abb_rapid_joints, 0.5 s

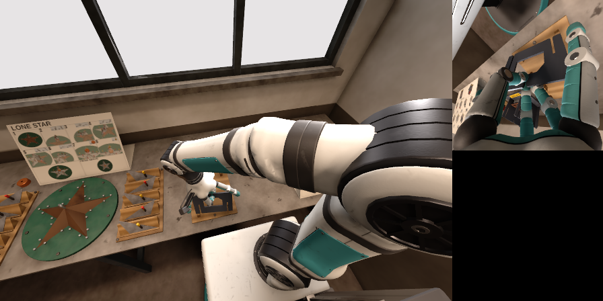R joints -43 -8 136 -13 63 50, 304 156 166, 0 -28 -96, 100 -1 0, 0, tips 0 -11 144, 93 -31 144, 5 3 149, -6 2 149, -93 -30 143. Torso joints 628. Base. Camera 16 170 750, 63 -15 -76, -23 -97 0
MoveAbsJ [-42.5,-7.8,136.3,-13.0,63.2,50.1], vmax, fine, tool0;
g_MoveTo 0.0;
Set_thumb [0.0,-11.0,144.5];
Set_index [93.1,-30.5,143.8];
Set_middle [5.0,2.8,149.2];
Set_ring [-5.7,1.8,148.7];
Set_little [-93.4,-30.3,143.3];
Set_torso [627.5];
Set_base [0.0,0.0,0.0];

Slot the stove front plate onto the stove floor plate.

MoveAbsJ [-34.4,-11.3,134.6,-14.9,66.2,41.1], vmax, fine, tool0;
g_MoveTo 18.5;
Set_thumb [0.0,8.7,130.6];
Set_index [92.8,-30.5,144.0];
Set_middle [-12.6,-17.2,131.6];
Set_ring [12.1,-17.4,130.3];
Set_little [-89.1,-28.8,144.9];
